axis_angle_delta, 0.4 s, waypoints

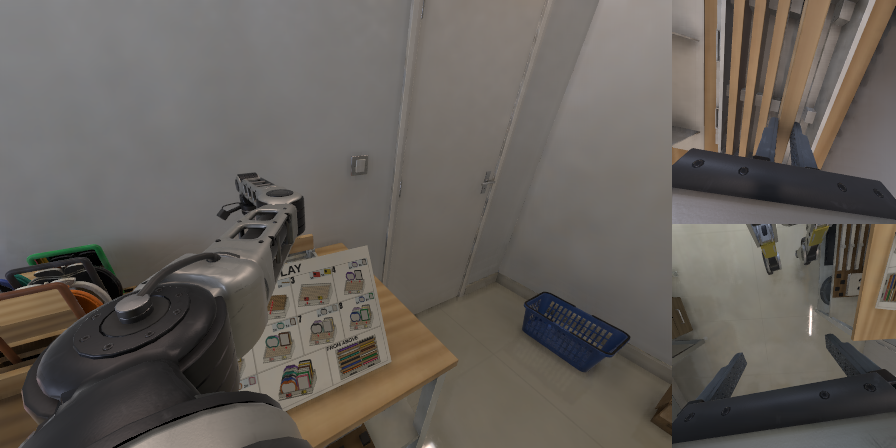R 324 -110 404, 0 0 -100, 0 100 0, 110. L 248 746 184, -1 0 -100, 18 98 0, 18. Base. Head 55 25. Camera 93 76 562, 52 74 -42, 82 -57 0

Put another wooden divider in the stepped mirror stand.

right position: 0.0 0.0 0.0
left position: -0.3 0.0 -2.8; gripper: 0.0
base: 0.0 0.0 0.0
